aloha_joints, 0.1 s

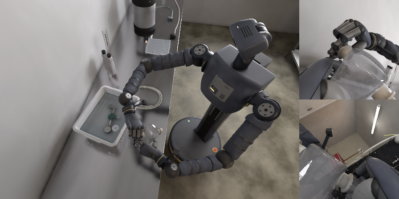R joints 69 37 -63 81 132 -40 -82, 639 -29 1144, 41 60 -69, -8 77 63, 0, tips 19 32 122, 18 46 121, 6 47 61, -10 43 56, -22 42 51. L joints 40 11 -27 74 104 -59 -14, 577 -55 1077, -35 -86 -36, -75 49 -44, 73, tips 16 -2 124, 21 -88 125, 3 -91 125, -13 -92 121, -27 -89 109. Torso joints 758. Camera 762 238 1945, -32 -45 -83, -82 57 1
[0.697, 0.184, -0.468, 1.290, 1.812, -1.029, -0.253, 0.76, 0.016, -0.002, 0.124, 0.021, -0.088, 0.125, 0.003, -0.091, 0.125, -0.013, -0.092, 0.121, -0.027, -0.089, 0.109, 1.201, 0.637, -1.100, 1.417, 2.296, -0.700, -1.435, 0.00, 0.019, 0.032, 0.122, 0.018, 0.046, 0.121, 0.006, 0.047, 0.061, -0.010, 0.043, 0.056, -0.022, 0.042, 0.051, 0.758]

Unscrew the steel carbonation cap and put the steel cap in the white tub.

[0.701, 0.164, -0.455, 1.257, 1.846, -1.057, -0.285, 0.60, 0.017, -0.037, 0.121, 0.021, -0.071, 0.124, 0.004, -0.081, 0.124, -0.013, -0.087, 0.122, -0.028, -0.089, 0.109, 1.173, 0.630, -1.074, 1.416, 2.316, -0.699, -1.471, 0.00, 0.017, 0.054, 0.114, 0.021, 0.032, 0.114, 0.006, 0.045, 0.063, -0.011, 0.043, 0.056, -0.021, 0.041, 0.051, 0.758]
